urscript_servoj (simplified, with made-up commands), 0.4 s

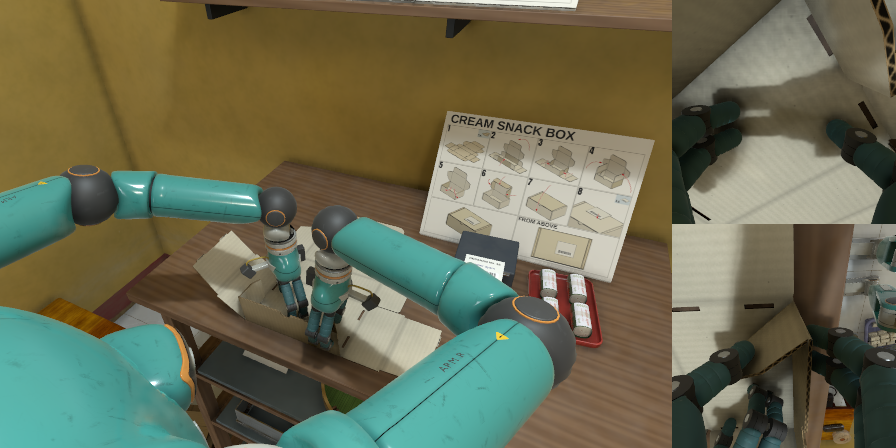R joints 75 43 -69 99 78 -82 -109, 445 -78 54, 0 10 -100, -100 2 0, 37, tips 0 -32 146, 12 22 147, -12 22 147. L joints 83 29 -79 73 81 -78 -70, 507 46 15, 0 0 -100, 66 75 0, 66, tips 0 42 142, 12 -41 142, -12 -41 142. Torso joints 478. Base. Camera -14 -330 676, 72 36 -59, 42 -91 -4
right: servoj([1.3169, 0.7578, -1.2004, 1.7277, 1.3672, -1.4225, -1.9095])
right: rq_move(179)
right: set_thumb([0.000, -0.032, 0.146])
right: set_index([0.012, 0.022, 0.147])
right: set_middle([-0.012, 0.022, 0.147])
left: servoj([1.4538, 0.5109, -1.3795, 1.2751, 1.4200, -1.3611, -1.2266])
left: rq_move(122)
left: set_thumb([0.000, 0.042, 0.142])
left: set_index([0.012, -0.041, 0.142])
left: set_middle([-0.012, -0.041, 0.142])
set_torso([0.478])
set_base([0.000, 0.000, 0.0000])

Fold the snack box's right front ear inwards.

right: servoj([1.3263, 0.7394, -1.2009, 1.7274, 1.3629, -1.4278, -1.8915])
right: rq_move(221)
right: set_thumb([0.000, -0.018, 0.142])
right: set_index([0.012, 0.015, 0.144])
right: set_middle([-0.012, 0.015, 0.143])
left: servoj([1.4405, 0.4943, -1.3898, 1.2460, 1.4112, -1.3445, -1.2373])
left: rq_move(112)
left: set_thumb([0.000, 0.044, 0.143])
left: set_index([0.012, -0.043, 0.143])
left: set_middle([-0.012, -0.043, 0.144])
set_torso([0.477])
set_base([0.000, 0.000, 0.0003])
